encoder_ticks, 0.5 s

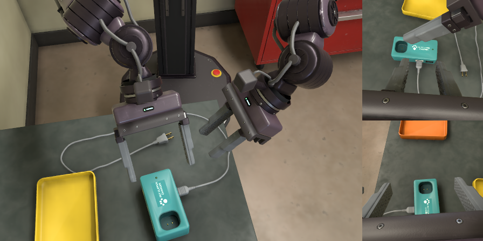R joints 84 7 -54 44 -60 -37 84, 787 -22 196, 66 21 -72, 30 -95 0, 94. L joints 109 16 -124 44 -29 55 82, 738 69 196, 21 -66 -72, -95 -31 0, 40. Torso joints 642. Camera 1090 9 786, -56 1 -83, 1 100 0
3006,2125,1439,2553,1367,1629,2999,94,3283,2235,640,2551,1717,2673,2978,40,642

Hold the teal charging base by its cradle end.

3005,2123,1444,2550,1367,1627,2995,94,3283,2235,634,2551,1728,2675,2986,40,592
